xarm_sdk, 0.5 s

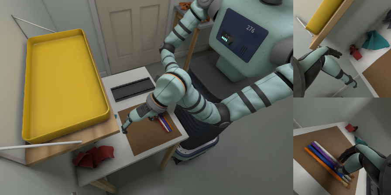R 389 19 34, 0 0 -100, 100 9 0, 18, tips 13 24 104, 17 55 105, 3 54 105. L 548 123 245, 0 0 -100, -100 0 0, 81, tips 13 10 103, 18 -89 104, 3 -90 105. Base. Camera 626 338 709, -26 -54 -80, -92 40 3
right.set_servo_cartesian([388.7, 19.0, 33.8, 179.9, 0.1, 95.1])
right.set_gripper_position(195)
right.move_thumb(12.6, 23.6, 104.2)
right.move_index(17.5, 55.1, 105.2)
right.move_middle(3.2, 54.3, 105.0)
left.set_servo_cartesian([547.5, 123.1, 244.8, 179.9, 0.1, -90.0])
left.set_gripper_position(850)
left.move_thumb(12.8, 10.3, 103.3)
left.move_index(17.8, -89.0, 104.3)
left.move_middle(3.4, -89.5, 105.3)
base.move(0.0, 0.0, 0.0)

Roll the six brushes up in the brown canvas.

right.set_servo_cartesian([388.7, 18.8, 47.0, 180.0, 0.0, 93.3])
right.set_gripper_position(198)
right.move_thumb(12.6, 22.8, 104.2)
right.move_index(17.5, 54.2, 105.2)
right.move_middle(3.2, 54.2, 105.0)
left.set_servo_cartesian([527.2, 128.8, 236.1, 179.9, 0.1, -90.0])
left.set_gripper_position(670)
left.move_thumb(12.8, -0.7, 104.3)
left.move_index(17.8, -75.9, 105.7)
left.move_middle(3.4, -76.5, 105.3)
base.move(0.3, 0.1, 0.0)
